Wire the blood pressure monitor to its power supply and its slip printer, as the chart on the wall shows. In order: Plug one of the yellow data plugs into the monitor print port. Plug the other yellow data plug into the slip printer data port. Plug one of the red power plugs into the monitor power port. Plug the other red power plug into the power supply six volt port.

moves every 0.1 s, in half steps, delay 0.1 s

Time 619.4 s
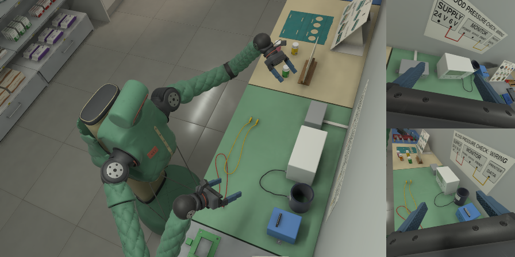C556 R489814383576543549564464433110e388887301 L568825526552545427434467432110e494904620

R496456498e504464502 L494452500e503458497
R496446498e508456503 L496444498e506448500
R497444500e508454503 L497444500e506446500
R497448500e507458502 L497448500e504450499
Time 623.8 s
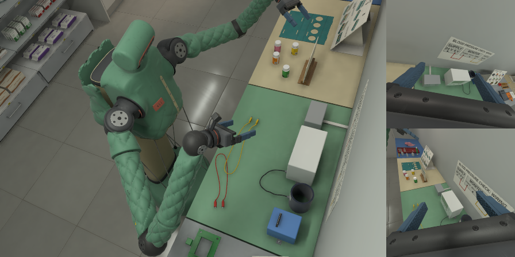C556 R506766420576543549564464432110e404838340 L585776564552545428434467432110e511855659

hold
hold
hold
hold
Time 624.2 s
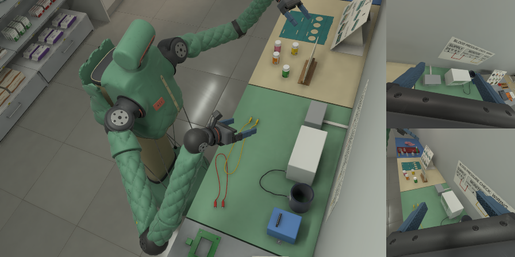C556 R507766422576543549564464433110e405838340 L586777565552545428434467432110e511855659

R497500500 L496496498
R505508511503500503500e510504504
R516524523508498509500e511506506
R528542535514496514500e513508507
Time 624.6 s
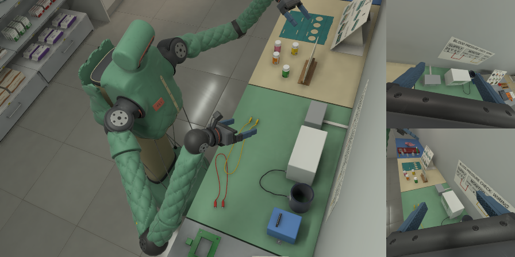C556 R508767423575543550565466432110e406838340 L586777565552545428434467432110e511855659

R536562546518496519500e513512507
R543580556521496524500e518512510
R547596566525496529500e518514510
R546610575528498535500e522514512
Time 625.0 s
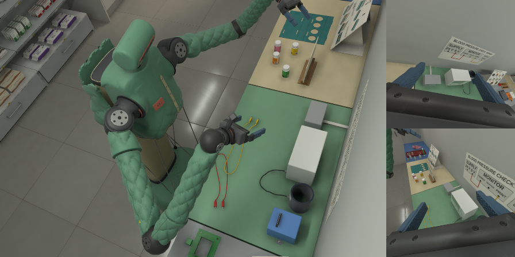C556 R517782433566547558571485431110e408839341 L586777565552545428434467432110e511855659

R542626582529500539500e524516513
R536638584530502543500e522518515
R531644584529502544500e522518515
R521652582530504546500e521520516
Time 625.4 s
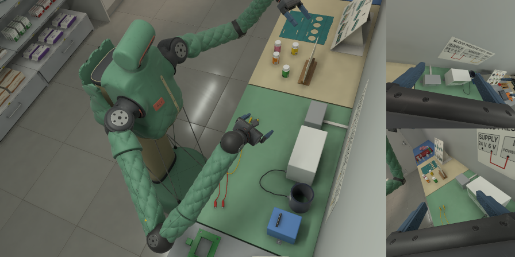C556 R526808450553551568570520431110e411842343 L586777565552545428434467432110e511855659

R511650578527506546500e521518513
R503646569523508544500e517518512
R494634561520508541500e518514513
R489620552516508537500e517512512
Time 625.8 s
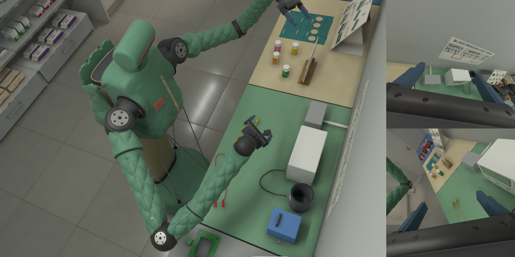C556 R529843467538552577553556436110e415845346 L586777565552545428434467432110e511855659

R486602541513508531500e515512510
R485586534511508526500e515508510
R488560522507506519500e511508509
R490534513503504511500e510506507
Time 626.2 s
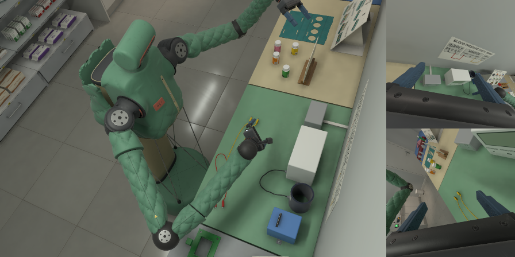C556 R527860474533552579539569439110e416847346 L586777565552545428434467432110e511855659

R491514505e508506506
R496500501500500500500e507504504
hold
hold
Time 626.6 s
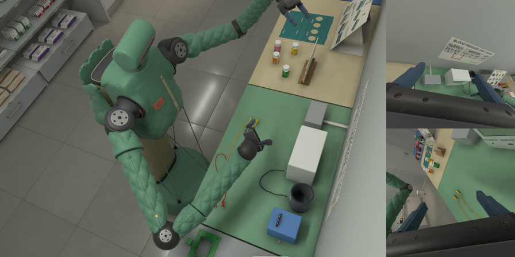C556 R526863475532553579535571439110e416847347 L586777565552545428434467432110e511855659

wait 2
R496496498
R496494498
R496494498
hold
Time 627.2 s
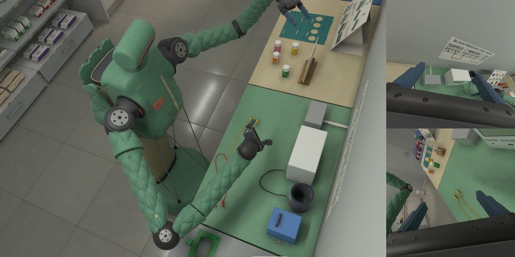C556 R526863475532553579536571439110e416847347 L586777565552545428434467432110e511855659

hold
L486508497501504499460
L472522494504508499460
L452546490509516497460
L432564487513524496460
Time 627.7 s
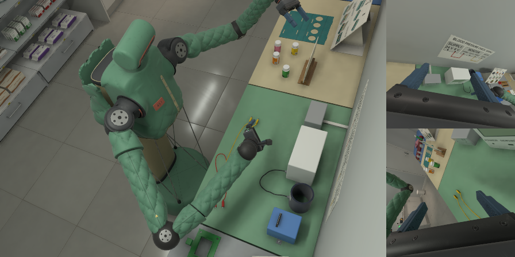C556 R526863475532553579536571439110e416847347 L584779564551546427433468433082e510857659

L421578484514530495464
L415582484517532495500
L415584484517532495500e459564489
L415584484517530495500e458562488
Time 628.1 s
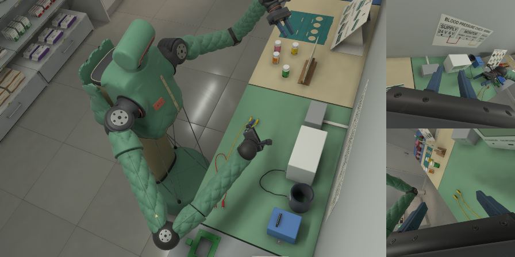C556 R526863475532553579536571439110e416847347 L567797561536552423418478447034e500873657

L417584485517530495500
L418584484517532495500
L421588484517532495500
L427590481517532495492
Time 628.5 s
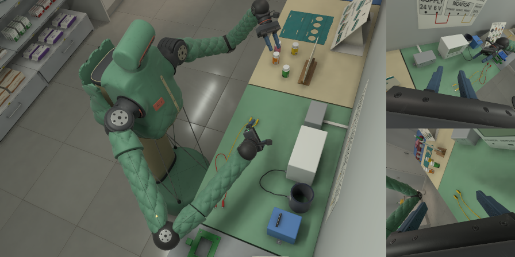C556 R526863475532553579536571439110e416847347 L553812559524559423409486461034e492882656

L435590479517532495500
L445594475517532495500e459534495
L455594471516530496500e465528495
L464598468516530496500e468522498
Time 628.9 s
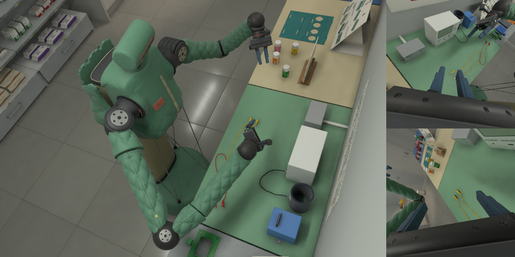C556 R526863475532553579536571439110e416847347 L539834554508568427402494484026e479893655

L471600464517530495500e476514501
L481600463517528495500e486508500
L485604459517530495500e494506497
L491600459514530495500e503504494
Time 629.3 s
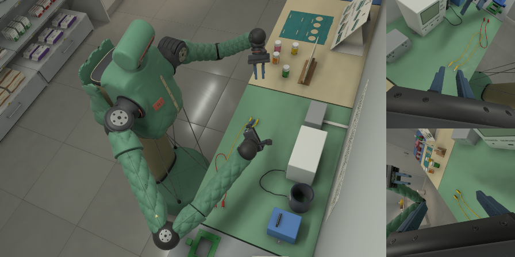C556 R526863475532553579536571439110e416847347 L535853547497575434400498502026e475895655

L491602459516528493500e507502493
L494604459516528493500e513502490
L492602460516528493500e519502485
L492600460514528495500e523506481
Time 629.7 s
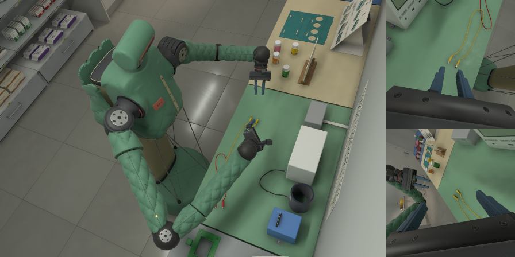C556 R526863475532553579536571439110e416847347 L533878538486583446403501525026e475896654

L492596463514528495500e525506476
L495586466514524495500e525508474
L496558476510516496500
L496538484506510497500
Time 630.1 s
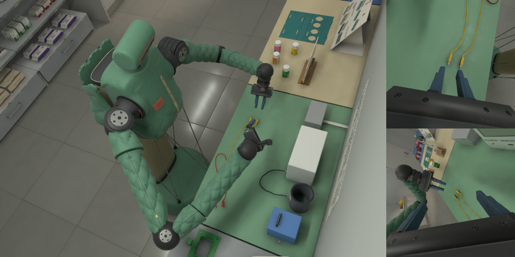C556 R526863475532553579536571439110e417847347 L533895531481588456409500541026e478897651

L496514493503506497500
hold
L497496500
hold
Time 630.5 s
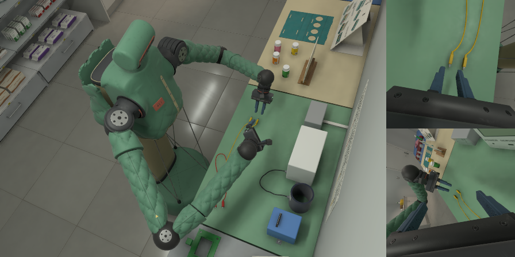C556 R526863475532553579536571439110e416847347 L532901529480589460411500546026e479897650

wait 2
L497494500
hold
L496494498
L496496498
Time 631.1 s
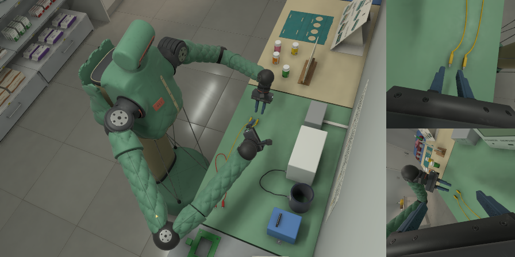C556 R526863475532553579536571439110e416847347 L532900529480589460411500546026e479897650

hold
hold
L497510497
L496524496
L495538491
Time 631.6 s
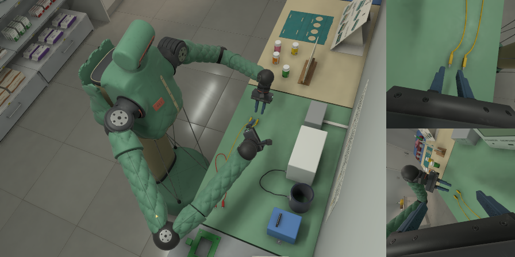C556 R526863475532553579536571439110e416847347 L532901529480589460411500546026e479897650

L496542490e488520484
L495538491
L494528494
L497516497500498500500
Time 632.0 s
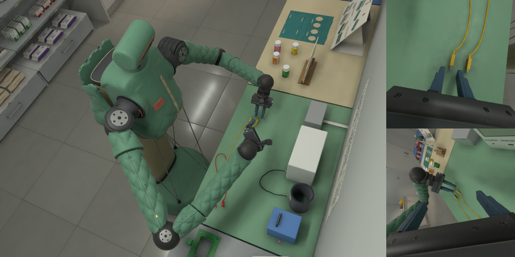C556 R526863475532553579536571439110e416847347 L531910527480589460411500546026e475900649

L499506499
L497500500500500500500
L497498500
L497498500500500500474
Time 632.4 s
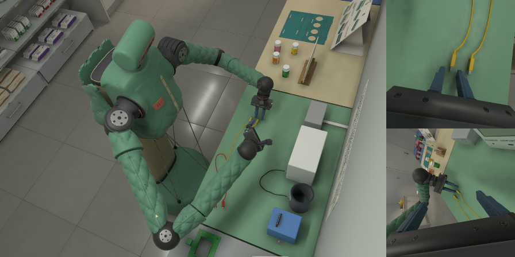C556 R526863475532553579536571439110e417847347 L531912527479589460411500545026e475900649

hold
hold
hold
hold
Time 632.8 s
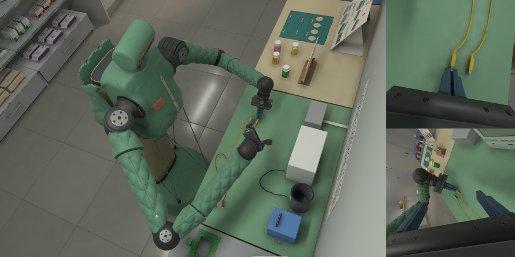C556 R526863475532553579536571439110e417847347 L531912527479589459411500545003e475900649

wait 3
L499486499
L499476499
L499464496497502497500
L500460494494506494500e516500488
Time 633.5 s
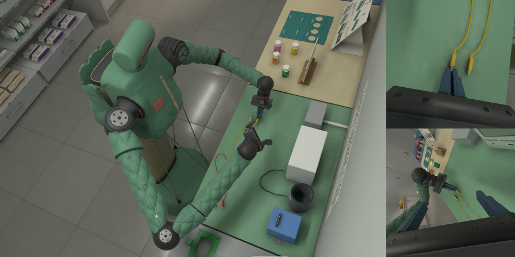C556 R526863475532553579536571439110e417847347 L532909527480589459411500545003e476899649

L505462487490510490500
L509472480485516484500
L510478476481520480500
L510480473479520478500
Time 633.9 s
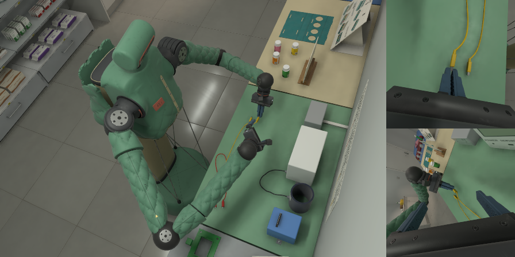C556 R526863475532553579536571439110e416847347 L533903524483587455415509551003e478899648

L512482472478520477500
R496498501500500500460 L512482472478520477500e496516484
R498506507500500500460 L513482473478520477500e495516483
R504516516500500500460 L510480473478520477500e496516482
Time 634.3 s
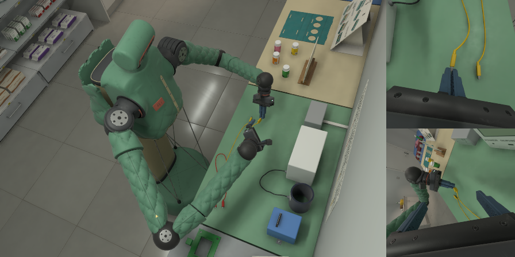C556 R526863475531553579536571439104e417847347 L536900518489581443428533561003e476902647

R512532533500500500460 L510480473478522477500e498514483
R519550549500500500462 L510482473478522477500e499514482
R524562560 L512482475478520477500e498512483
R527564563 L510480473479520478500e499514479
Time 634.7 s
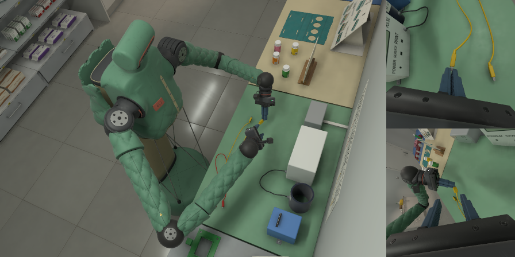C556 R529871483531553579536571439034e424853353 L539896513492573432444553564003e474904645

R523560558 L509480475481518480500
R519552551 L506482478482516481500
R512534533 L503488486488512487500
R507518521 L502490490492508491500
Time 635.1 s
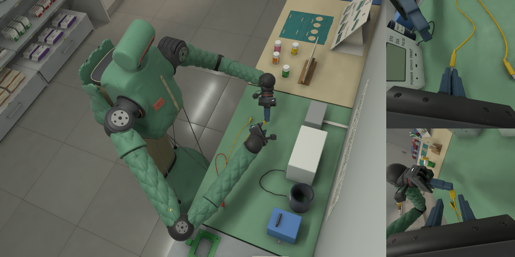C556 R534883493531553579536571439034e430858359 L541894509493565425459567562003e474906642

R501508510500500500500
L497496497
hold
hold
